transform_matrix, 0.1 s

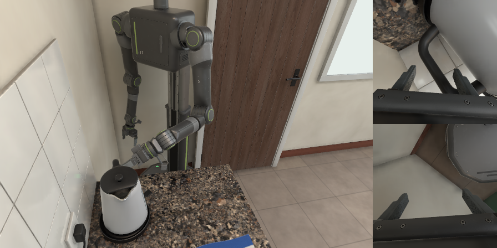R 88 -308 599, 10 -9 -99, 5 99 -9, 110. L 604 217 1043, 77 -47 -42, 63 53 56, 75. Camera 993 743 1688, -70 -43 -57, -54 84 4
right matrix: -0.994 0.049 0.102 0.088 0.040 0.995 -0.092 -0.308 -0.106 -0.087 -0.991 0.599; gripper: 0.110
left matrix: 0.039 0.635 0.772 0.604 0.700 0.534 -0.475 0.217 -0.713 0.558 -0.423 1.043; gripper: 0.075

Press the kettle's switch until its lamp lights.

right matrix: -0.994 0.050 0.102 0.087 0.040 0.995 -0.093 -0.308 -0.106 -0.088 -0.990 0.599
left matrix: 0.024 0.624 0.781 0.579 0.709 0.540 -0.453 0.239 -0.704 0.565 -0.430 1.052; gripper: 0.035
